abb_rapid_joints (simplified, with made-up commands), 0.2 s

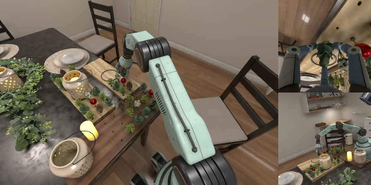R joints 23 50 57 17 58 -131, 625 -228 69, 18 12 -98, -18 98 9, 48, tips 0 -32 146, 27 16 146, -28 16 146. Torso joints 191. Base. Head -42 50. Camera 34 158 676, 48 -43 -76, -67 -74 0
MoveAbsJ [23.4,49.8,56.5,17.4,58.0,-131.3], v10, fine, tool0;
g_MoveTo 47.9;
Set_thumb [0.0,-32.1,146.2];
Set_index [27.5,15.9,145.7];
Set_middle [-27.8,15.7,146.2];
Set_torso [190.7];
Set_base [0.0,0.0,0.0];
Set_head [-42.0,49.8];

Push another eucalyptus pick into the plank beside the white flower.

MoveAbsJ [23.3,49.7,56.8,17.4,57.9,-131.2], v10, fine, tool0;
g_MoveTo 51.8;
Set_thumb [0.0,-35.1,146.2];
Set_index [30.0,17.4,145.8];
Set_middle [-30.4,17.2,146.1];
Set_base [-0.1,0.2,0.0];
